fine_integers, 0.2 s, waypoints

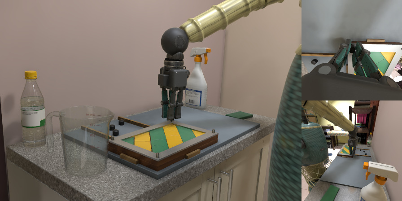R 577 62 73, -1 1 -100, -100 0 1, 15. Camera -199 655 339, 81 -54 -23, -54 -84 3
57680,6204,7298,22243,-22158,-152,1507

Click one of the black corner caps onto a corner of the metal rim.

57696,6180,6781,22244,-22163,-149,731
